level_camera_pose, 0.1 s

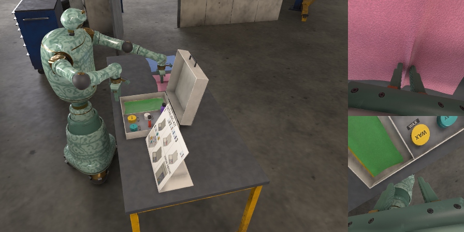R -365 989 1478, 0 100 0, -9 0 -100, 54. L -89 1146 1965, 1 100 0, 19 0 -98, 17. Base. Camera 1160, 1 61 79, 100 -1 0
R409747619500600500491500400054 L478787741501600500519500402017 B500500500

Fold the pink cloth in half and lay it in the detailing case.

R409747620 L478787741500600500519500402010
